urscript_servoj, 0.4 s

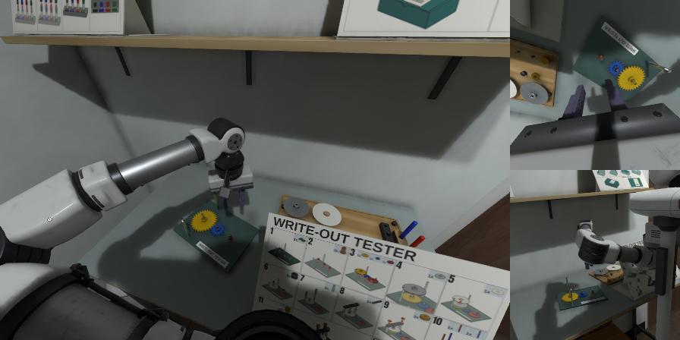R joints -88 107 74 125 67 92 118, 582 137 1070, 1 0 -100, -39 92 0, 38. Torso joints 670. Base. Camera 254 15 1473, 77 14 -62, 17 -98 0
servoj([-1.5440, 1.8713, 1.3002, 2.1838, 1.1762, 1.6059, 2.0509])
rq_move(168)
set_torso([0.670])
set_base([0.000, 0.000, 0.0000])

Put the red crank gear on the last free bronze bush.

servoj([-1.3328, 1.9080, 1.2864, 2.2541, 1.1386, 1.5610, 1.5415])
set_torso([0.671])
set_base([0.000, 0.000, -0.0001])
